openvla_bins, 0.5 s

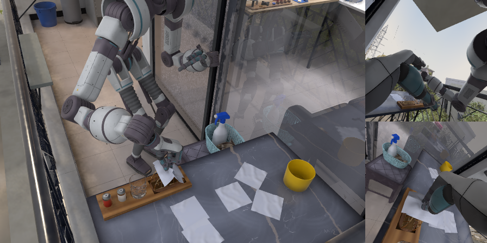R -52 179 1210, -1 83 56, 94 -18 28, 0, tips 20 44 154, 26 62 154, 9 55 79. L 14 -290 1511, -81 46 -36, -32 16 93, 119, tips 21 14 152, 30 -130 154, 6 -130 154. Base. Camera 1767, 5 -76 -65

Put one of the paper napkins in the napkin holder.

127 146 143 128 128 128 0 128 128 128 128 128 128 128 128 128 128 128 128 128 128 128 255 128 128 128 128 128 128 128 128 128 128 128 128
